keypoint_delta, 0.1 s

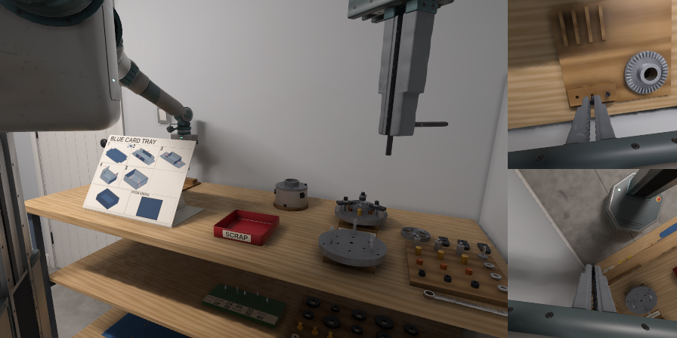R 155 19 319, 0 100 0, -42 0 91, 4. L -333 306 1402, 0 100 0, -91 0 42, 9. Base. Camera 390, 0 21 98, 100 -1 0

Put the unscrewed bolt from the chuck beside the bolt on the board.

R500500500498500504502500496 L500512500508499496492499504 B500500500
